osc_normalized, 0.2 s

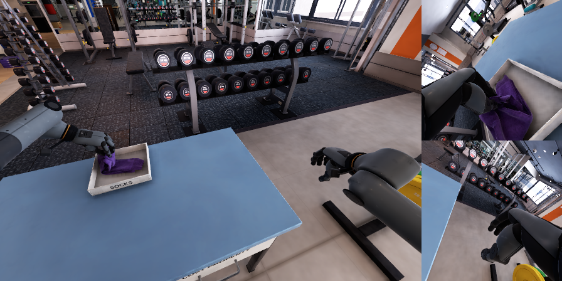R 536 -328 947, 17 1 -99, 99 0 17, 44, tips 17 16 124, 26 77 125, 6 77 124, -15 77 121. L 581 494 895, 20 -9 -98, -28 95 -14, 1, tips 14 -35 124, 24 -52 125, 6 -53 126, -13 -48 121. Base. Camera 134 9 1400, 75 8 -66, 10 -99 0

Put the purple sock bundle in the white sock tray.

[0.000, 0.000, 0.000, 0.000, 0.000, 0.000, 0.07, 0.000, 0.000, 0.000, 0.000, 0.000, 0.000, 0.000, 0.000, 0.000, 0.000, 0.000, 0.000, 0.022, -0.135, -0.103, -0.034, -0.016, -0.060, 1.00, 0.000, 0.000, 0.000, 0.000, 0.000, 0.000, 0.000, 0.000, 0.000, 0.000, 0.000, 0.000, 0.000, 0.000, 0.000]
